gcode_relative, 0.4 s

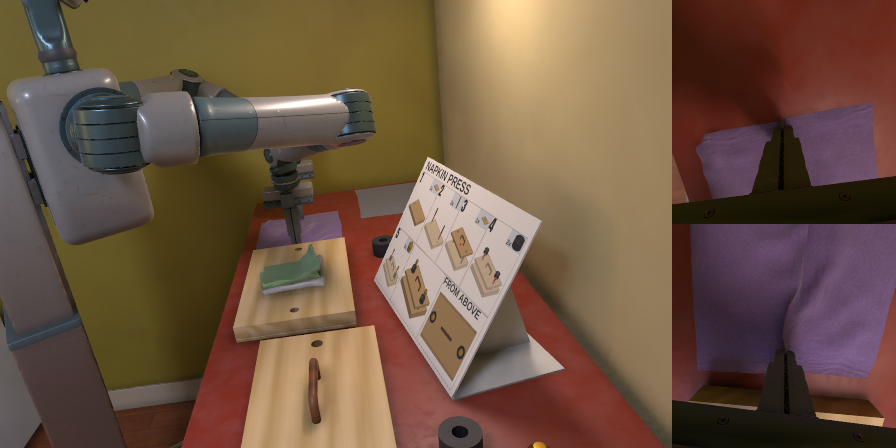R 494 67 13, 0 0 -100, 83 -55 0, 2. L 612 261 13, 0 0 -100, 86 -52 0, 2. Base. Camera -67 -1121 565, 47 81 -36, 83 -54 -14

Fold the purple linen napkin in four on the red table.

T1 G91 G1 X0.2 Y-0.2 Z9.5 A0.0 B0.0 C0.0 S0.0
T2 G91 G1 X1.2 Y-0.3 Z9.4 A0.0 B0.0 C0.0 S0.0
